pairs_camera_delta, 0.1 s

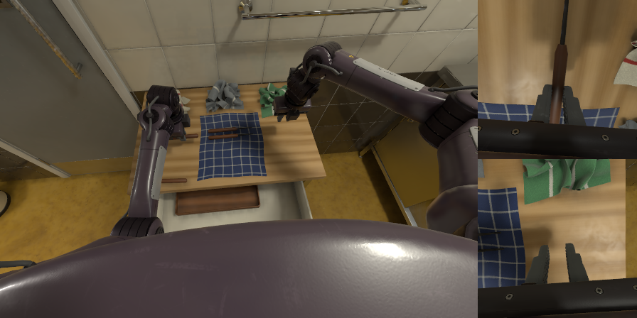R 166 -152 730, -3 23 97, 99 -9 5, 22. L -209 -87 737, -1 38 92, -10 -92 38, 14. Base. Camera 787, 0 -47 -88

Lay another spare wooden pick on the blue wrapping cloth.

R: position x=+0 y=+0 z=+0 | L: position x=+30 y=-8 z=+1 rotation rx=+0.9 ry=-0.1 rz=-0.1 grip=-14 | base forward=+0 left=+0 turn_left=+0.0
